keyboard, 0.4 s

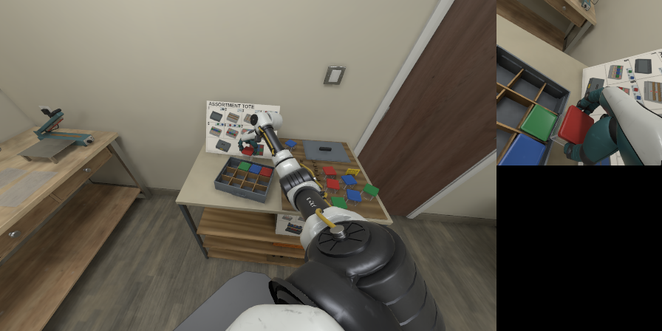R 7 544 669, 2 100 5, -90 0 44, 47, tips 15 15 125, 24 77 125, 6 78 125, -10 40 62, -21 40 57. Base. Head -40 43. Camera 661, 1 69 72, 100 -1 0

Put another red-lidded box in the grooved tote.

> x16 thumb 0 -1 0 middle 1 -1 0 ring 0 0 -1 little 0 0 -1 B 32 64 0.0
